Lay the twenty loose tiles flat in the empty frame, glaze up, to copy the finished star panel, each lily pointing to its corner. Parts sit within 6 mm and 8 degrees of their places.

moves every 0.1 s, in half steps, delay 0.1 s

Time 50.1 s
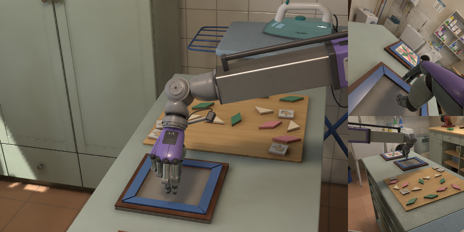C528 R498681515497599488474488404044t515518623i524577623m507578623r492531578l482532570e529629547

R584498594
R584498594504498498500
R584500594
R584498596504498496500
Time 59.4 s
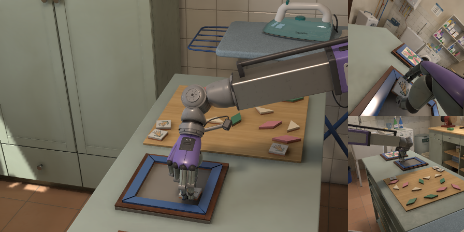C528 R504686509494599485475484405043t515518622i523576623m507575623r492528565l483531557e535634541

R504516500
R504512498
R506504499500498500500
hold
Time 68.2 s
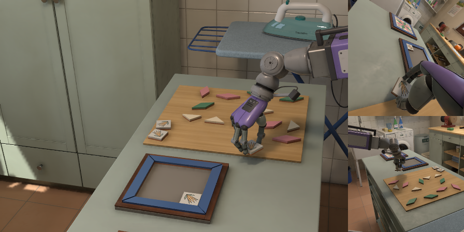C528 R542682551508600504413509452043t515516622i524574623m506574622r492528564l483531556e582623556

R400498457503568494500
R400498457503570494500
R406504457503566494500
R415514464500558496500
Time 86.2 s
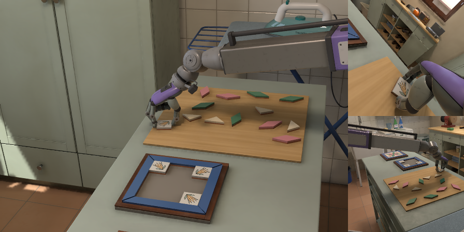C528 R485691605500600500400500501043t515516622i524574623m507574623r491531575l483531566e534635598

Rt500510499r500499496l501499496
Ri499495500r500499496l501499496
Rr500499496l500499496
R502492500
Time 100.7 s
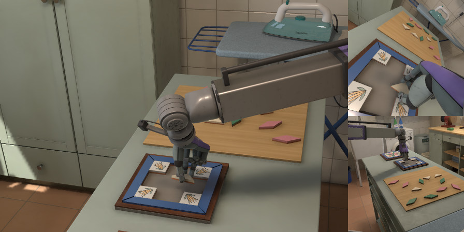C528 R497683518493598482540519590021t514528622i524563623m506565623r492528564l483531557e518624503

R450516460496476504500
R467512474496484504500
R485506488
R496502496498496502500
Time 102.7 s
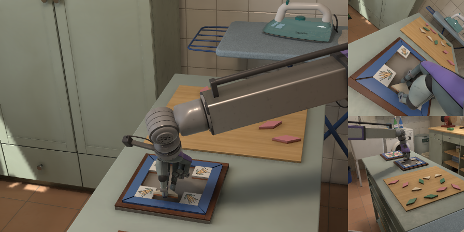C528 R489687511491597478528523593021t514528622i524563623m506565623r492528564l483531557e514627499

R502508500
R502500500
Rt502512496
Rt501506498i499496499m500498499r500500499
R502496500t500500501i500499500m500499500r500500501
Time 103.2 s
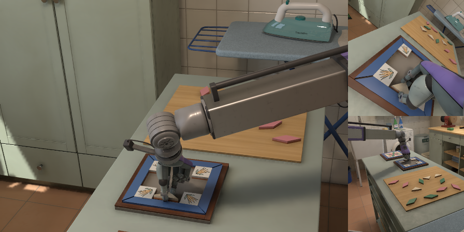C528 R489689511491597478528524593021t514528622i524563623m506565623r492528564l483531557e514629499

Rt500499500i500501500m500501500r499500500
Rr500500499
R502496500t500500499i500502500m500502500r500500499
Rt500499500m500502500
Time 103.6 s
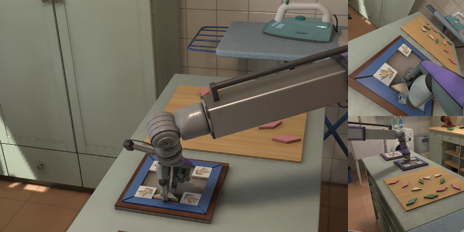C528 R489689511491597478528524593024t514526622i524565623m506566623r492528564l483532557e514629499

Rt500496500i500507500m500505500
Ri500506500r500500502l500500502
Rt501499500m500503500r499501505l500500508
Rr499501505l500500506
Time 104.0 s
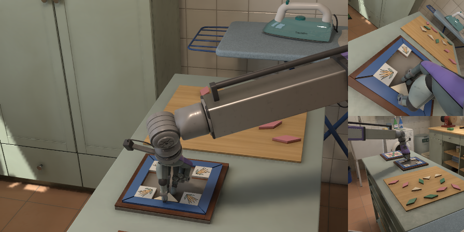C528 R489689511491597478528524593033t514523622i524571623m506571623r492528567l483531559e514628499

Rr499502509l500500508
Ri499500500m500499500l500501505
Rr500502506
Ri500499500r500501503l500501502
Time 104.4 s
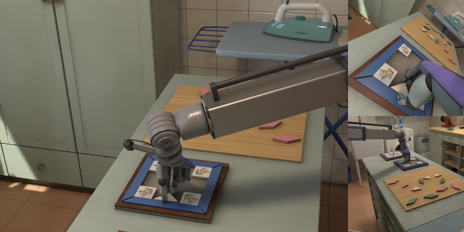C528 R489689511491597478528524593032t515524622i524571623m506571623r491531576l482532566e514628499

R502498500l500501504
hold
Rl500500503
hold
hold
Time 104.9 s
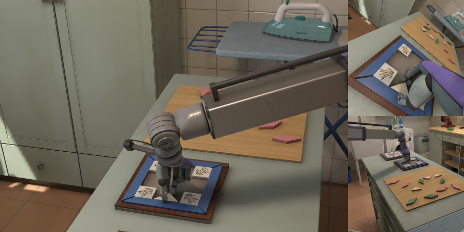C528 R489689511491597478528524593031t515524622i524570623m506570623r491531578l482532570e514628498

R501498494
R498498486
hold
R500498496
R504498502
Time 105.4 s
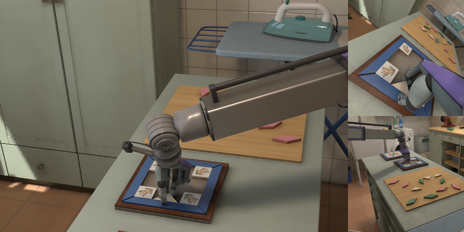C528 R489689509491597478528523593032t515524622i524571623m506571623r491531578l482532570e514629497

R503494506
R503482506i499499499
R503468506
R507464513
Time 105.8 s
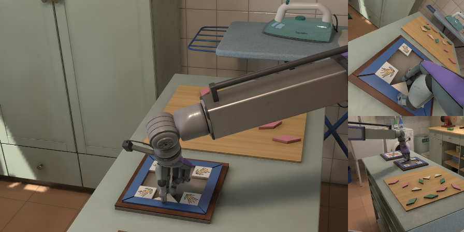C528 R489687510491597478528524593031t515524622i524570623m506570623r491531578l482532570e514626498

R513468528502500500500t500499500i500502500m500502500
R522476553504500498500t500498500i500503501m500503500
R532484576506500499500
R539490597506500497500
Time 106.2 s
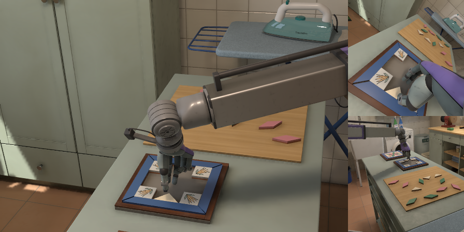C528 R492682517491598480528522593034t514523622i523572623m506572623r491531578l482532570e518622505

R542496605506500497500
R544498612506500497500
R544498612508500497500
R544496610508500497500
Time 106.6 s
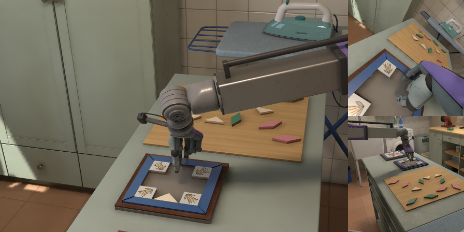C528 R499681538493598484528518594036t514522622i523573623m506573623r491531578l482532570e524623521

R544498610508500497500
R544498610508500497500
R544498610508500497500
R544498608508502497500
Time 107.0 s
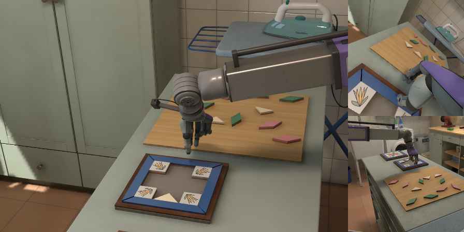C528 R507681560495599489528512595036t514522622i523573623m506573623r491531578l482532570e531623538

R544498610508502497500
R546498610508500497500
R546498612508500497500
R544498610508500497500
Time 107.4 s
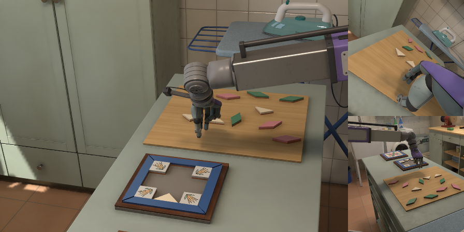C528 R516681581497600493529507596036t514522622i523573623m506573623r491531578l482532570e538624554

R544500610508500497500
R541510601508500497500
R535520586
R525520563506500499500
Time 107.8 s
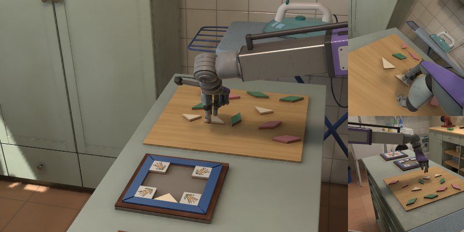C528 R523683602499600498529502596036t514522622i523573623m506573623r491531578l482532570e543627569

R517514542
R510506521
hold
hold
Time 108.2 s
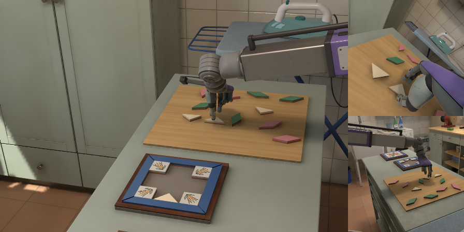C528 R526686610500600500529500596036t514522622i523573623m506573623r491531578l482532570e545629573

hold
R502504500
R502512500500502500500
R502524500
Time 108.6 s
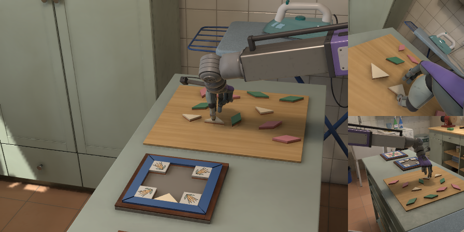C528 R526687610500600500529500596036t514522622i523573623m506573623r491531578l482532570e545630573

R502528500
R502522500
hold
hold
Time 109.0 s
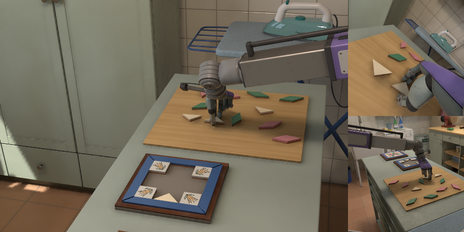C528 R526691610500600500530500596036t514522622i523573623m506573623r491531578l482532570e544634573

Rt501503500i500494500m500497500
Rt501506500i500491500m500494500
Ri500491500
Rt500505500m500494500
Rt500502500m500495500
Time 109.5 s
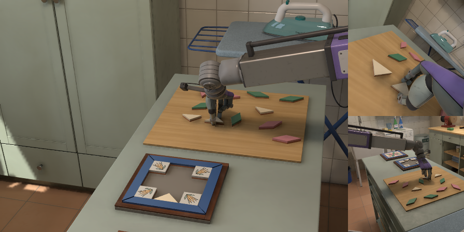C528 R526691610500600500530500596025t515526622i523565623m506568623r491531578l482532570e544634573

Rt500505499i500496500m500498499
Rt501509497i500494499m500497498r500499496l501500497
Rt501513496i499493499m500496498l501499496
Rr500499496l502499496
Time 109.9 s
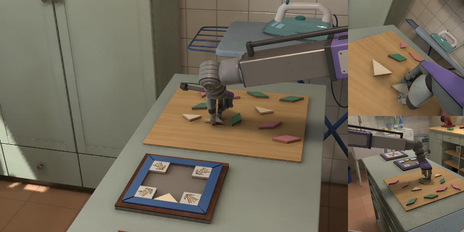C528 R526691610500600500530500595022t515527622i524563623m506566623r492531577l482532568e544634573

Rt501513496i499493498m500494498r500499496l502499496
Rr500499496l501500496
Rr500499496l501499496
Rr500499496l501499496
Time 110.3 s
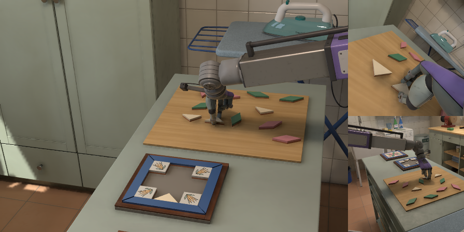C528 R526691610500600500530500595021t515528622i524563623m506565623r492530572l483531563e544634573

Rt502512497r500499496l501500496
R502490500
R502478500r500499496
R501468492500496500500r500500496l500500498
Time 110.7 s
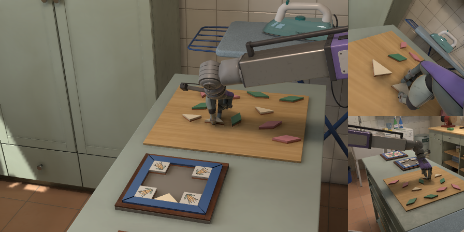C528 R526690610500600500530500595021t515528622i524563623m506565623r492528569l484531559e544633573

R498466482498490500500
R494468461496480502500
R487470436494466501500r500500497
R484478414494456501500
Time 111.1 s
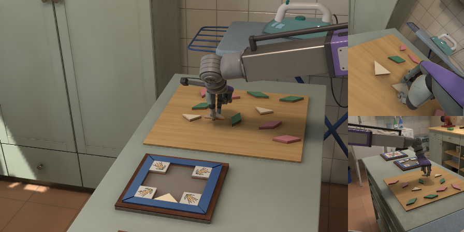C528 R525684605500600499521501598021t515528622i524563623m506565623r492528566l484531557e547627568

R481488401492448501500
R480496395492444501500
R478498393490442501500
R478498393490444499500
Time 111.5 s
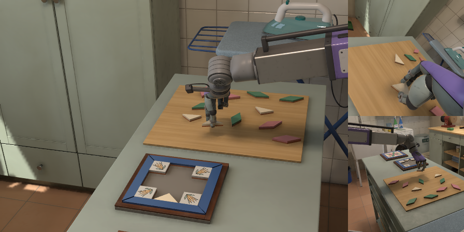C528 R521682585501600494485506599021t515528622i524563623m506565623r492528565l484531556e553624553

R478498393490444497500
R478500391490442497500
R478500391490442497500
R478498393490444497500
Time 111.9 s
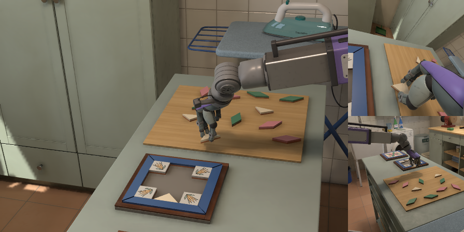C528 R517682563507599490449512585021t515528622i524563623m506565623r492528565l484531556e555623541

R476498391491444495500
R476498393491444493500
R476500391493442493500
R477504397493446493500
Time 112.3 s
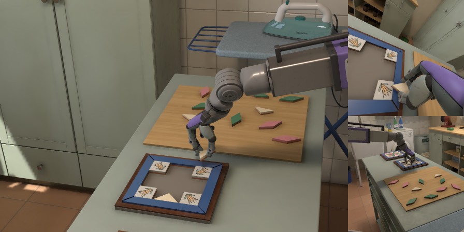C528 R513682542516598490422519560021t515528622i524563623m506565623r492528565l484531556e553622530

R481514405494450495500
R484518426494460495500
R490516449496472496500t503513496i498492498r500501498
R493510469496484498500
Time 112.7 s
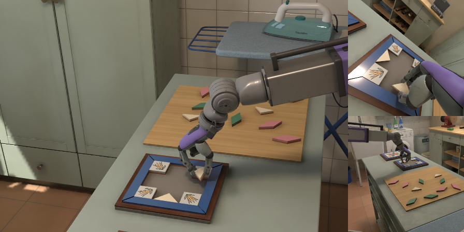C528 R509685524522597493408523532021t515528622i524563623m506565623r492528565l484531556e549624522

R498504486
hold
hold
hold
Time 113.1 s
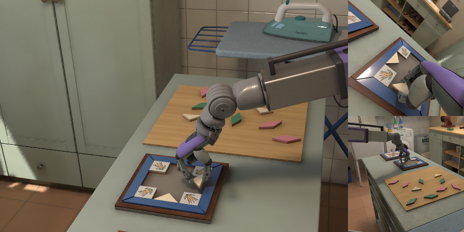C528 R509686521523597493407524527021t516528622i524563623m506565622r492529564l483531556e549625521

R504502502500496500500
R504506502502494498500
R504514502
R502518500502498500500
R502514500t501513496
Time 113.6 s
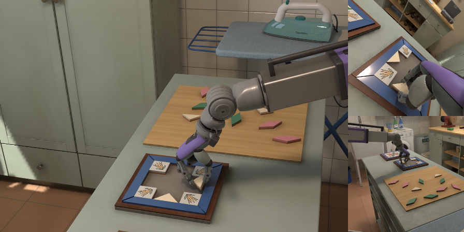C528 R509688522524597495406525525021t516528622i524563623m506565622r492529564l483531556e549627521

hold
R504498500
Rt500510497i499494499m500497499
Rt500503500i500498500m500499500r500500499
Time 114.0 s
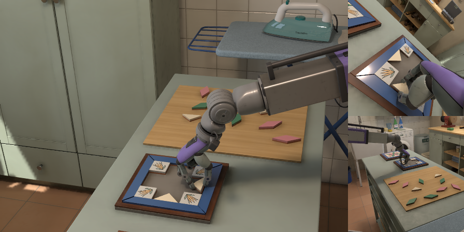C528 R509689522524597495406524525021t516528622i524563623m506565622r492529564l483531556e549627521

Rt500499500i500501500m500501500r500500501l500500501
R502496502r499500500l499500500
Rt501499500i500501500m500501500r500500499l500500499
Ri500501500m500501500r500500499l501500500
